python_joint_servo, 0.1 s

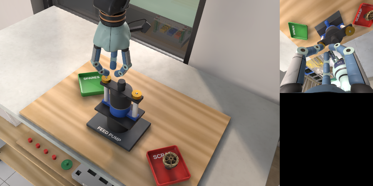R joints 18 11 92 4 67 140, 450 -139 236, 1 0 -100, -93 -36 -1, 17, tips 0 -17 146, 15 7 146, -14 9 146. Torso joints 166. Camera -19 -392 689, 67 24 -71, 41 -91 9
arm.servo_j([0.312, 0.187, 1.598, 0.068, 1.163, 2.441])
arm.gripper.move(0.017)
arm.move_thumb(0.000, -0.017, 0.146)
arm.move_index(0.015, 0.007, 0.146)
arm.move_middle(-0.014, 0.009, 0.146)
torso.move(0.166)

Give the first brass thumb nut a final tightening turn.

arm.servo_j([0.360, 0.203, 1.583, 0.073, 1.167, 1.947])
arm.gripper.move(0.022)
arm.move_thumb(0.000, -0.019, 0.147)
arm.move_index(0.017, 0.009, 0.147)
arm.move_middle(-0.017, 0.009, 0.147)
